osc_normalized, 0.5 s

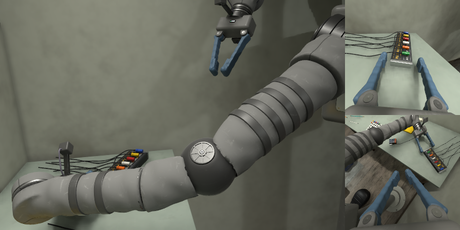R 327 271 310, -9 63 -77, 99 14 0, 18. L 499 553 35, 44 -83 -34, -88 -47 0, 92. Camera -161 899 417, 71 -65 -28, -69 -73 -5

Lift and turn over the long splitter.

[0.000, 0.000, 0.000, 0.000, 0.000, 0.000, 0.71, 0.024, -0.044, -0.026, 0.000, 0.000, 0.000, -0.48]
